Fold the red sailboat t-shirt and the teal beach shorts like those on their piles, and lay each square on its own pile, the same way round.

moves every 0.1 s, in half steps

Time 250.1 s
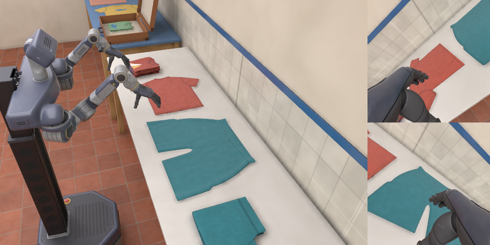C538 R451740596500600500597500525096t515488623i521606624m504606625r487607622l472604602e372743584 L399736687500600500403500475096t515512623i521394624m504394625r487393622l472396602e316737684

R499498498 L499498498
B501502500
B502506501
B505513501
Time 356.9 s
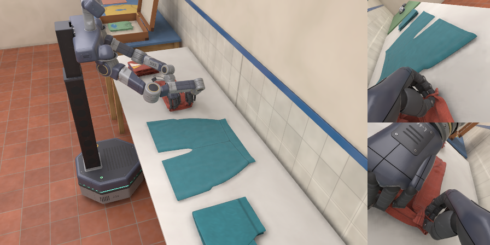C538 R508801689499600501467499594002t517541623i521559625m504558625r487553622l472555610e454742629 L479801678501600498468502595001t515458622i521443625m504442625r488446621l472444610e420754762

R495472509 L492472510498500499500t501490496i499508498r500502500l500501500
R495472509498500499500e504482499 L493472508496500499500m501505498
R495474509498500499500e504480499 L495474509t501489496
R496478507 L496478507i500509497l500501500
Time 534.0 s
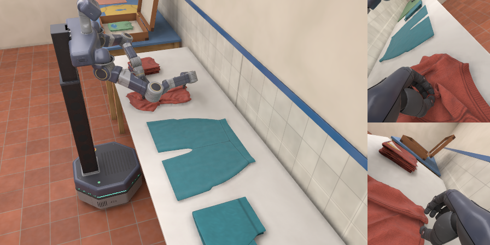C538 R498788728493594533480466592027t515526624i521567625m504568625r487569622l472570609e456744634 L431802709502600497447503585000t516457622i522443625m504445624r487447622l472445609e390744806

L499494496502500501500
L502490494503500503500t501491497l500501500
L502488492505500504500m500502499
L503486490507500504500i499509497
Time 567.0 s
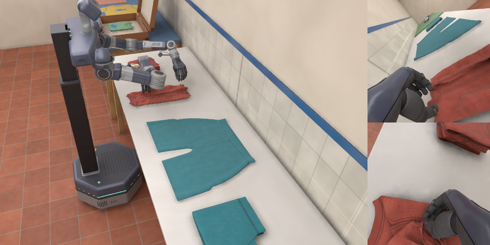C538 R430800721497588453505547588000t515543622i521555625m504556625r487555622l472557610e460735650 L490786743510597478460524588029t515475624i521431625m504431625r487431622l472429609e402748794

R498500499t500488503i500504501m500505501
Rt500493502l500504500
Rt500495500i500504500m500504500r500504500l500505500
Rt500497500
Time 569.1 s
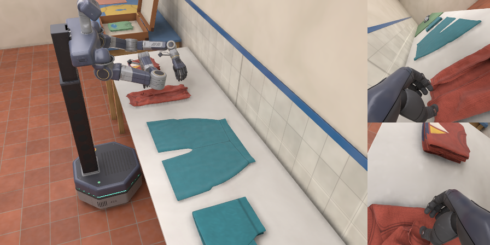C538 R433791726497594466510534594027t515526624i521568626m504568625r487568622l472570610e461732647 L490786743510597478460524588029t515475624i521431625m504431625r487431622l472429609e402748794

R513478492513504498500
R513478492511504499500
R513480492511502499500e498494468
R511484491509502499500
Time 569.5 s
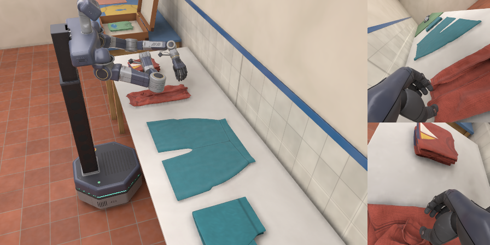C538 R437786724497597475512525596028t515525624i521568626m504569625r487569622l473571610e461732639 L490786743510597478460524588029t515475624i521431625m504431625r487431622l472429609e402748794

R504492493
R501496498
hold
hold
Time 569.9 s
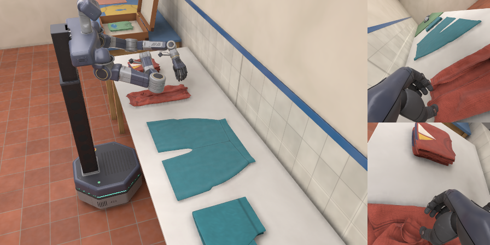C538 R437786724497597476513524596028t515525624i521568626m504569625r487569622l473571610e460731637 L490786743510597478460524588029t515475624i521431625m504431625r487431622l472429609e402748794

R509498492502504501500 L499498504502494501500
R522494484504508499500t500499500i500501500m500501500r500501500l500501500 L500498506501490503500
R530492480504508499500 L501498509503488503500
R532492479504508499500 L501498509503486503500t500501500i500499500m500499500r500499500l500499500
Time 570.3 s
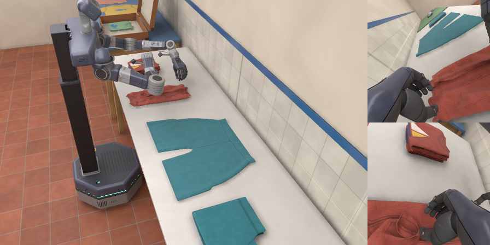C538 R443785721496598479518522596029t514525624i521569626m504569625r487570622l473572610e460732632 L491786745510598480453522585029t515475624i521431625m504431625r487431622l472429609e401748795

R537492478506510500500 L501498511503484503500
R539490477506512500500t501499500i500501500l500501500 L501498511503482505500e494490511
R543492478506514500500 L501498511504482506500
R545494479506514500500t500499500m500501500r500501500 L501498509505482504500t500501500l500499500
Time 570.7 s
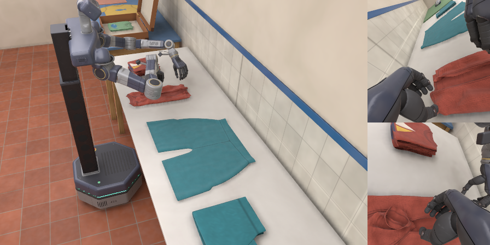C538 R452783716494599484527517595031t515524624i521570626m504570625r487570622l473572610e457733623 L491786748508598484441518579030t515476624i521430625m504430626r487430622l472428609e400746797

R547494478506512500500t500499500e488498467 L501498509504480506500
R549494480507514498500t500499500i500501500m500501500l500501500 L501498509504480506500i500499500m500499500r500499500
R552494481507514498500 L504498508504480506500
R552496483506514500500t500499500r500501500 L503498505504478506500t500501500
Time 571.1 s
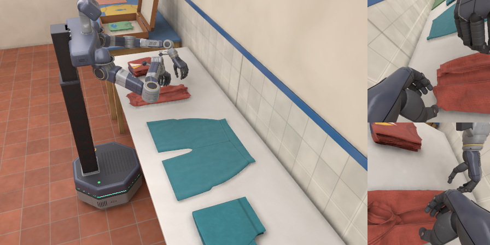C538 R463782712493599490536512592032t515523624i521571626m504571625r487571622l473573610e454733616 L492786750506599489429512569032t515476624i521429625m503430626r487429622l472427609e399744799

R553498486506516500500 L503498505505478504500
R555500486504516499500m500501500 L501498503504478506500
R557502487504514499500 L502500501504478506500e508480502
R557502487504514499500 L502500501504478506500m501499500r500499500l501499500
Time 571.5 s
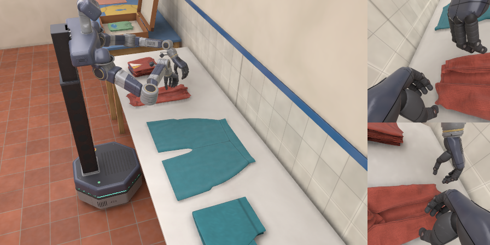C538 R476782710492600494547509588033t515523624i521571626m504572625r487572622l473573610e452735613 L493786751503600493418507556033t515477624i521429625m504429626r487429622l472427609e399741800

R558502490504516499500e500500500 L503500499502478507500
R557504493504516499500t500499500i500501500l500501500e503500505 L503502497500478506500l500499500
R554506497504514499500e503506509 L503504497501480504500
R551506500503514499500e506506515 L501506496501480504500t500501500i500499500
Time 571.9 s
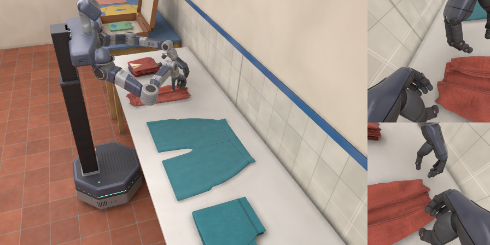C538 R488784708491600498556506582034t515522624i521572626m504572625r487572622l473574610e452736613 L494787750500600494409502542033t515477624i521429625m504429626r487428622l472426609e401739800

R547506505503514499500e510500520 L501506496501480504500
R546508509503512499500 L501506496501480504500
R541512511500510500500 L502508494501482504500
R537514514500508500500 L502508492501482504500l500499500
